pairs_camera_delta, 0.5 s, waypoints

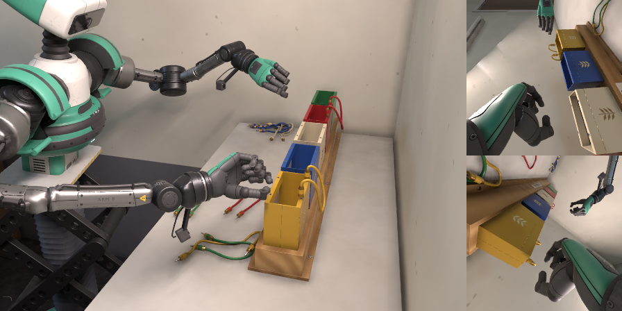R 82 59 888, 98 9 -15, 18 -45 88, 11, tips 18 29 106, 18 65 108, 6 43 74, -10 40 66, -22 39 59. L 152 -164 1226, 82 55 15, -2 -22 97, 10, tips 18 -29 106, 18 -65 108, 6 -43 74, -10 -40 66, -21 -39 60. Base. Camera 641, -1 -91 -42

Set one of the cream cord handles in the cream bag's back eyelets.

R: position x=+0 y=+0 z=+0 thumb thumb_x=+0 thumb_y=-1 thumb_z=+1 index index_x=+0 index_y=-1 index_z=+0 middle middle_x=+0 middle_y=+0 middle_z=+0 little little_x=+0 little_y=+0 little_z=+0 | L: position x=+10 y=-18 z=+197 rotation rx=-5.9 ry=-25.9 rz=+15.6 grip=+1 thumb thumb_x=+0 thumb_y=+0 thumb_z=+0 index index_x=+1 index_y=+0 index_z=+0 middle middle_x=+0 middle_y=+0 middle_z=+0 ring ring_x=+0 ring_y=+0 ring_z=+0 little little_x=+0 little_y=+0 little_z=-1 | base forward=+0 left=+0 turn_left=+0.0
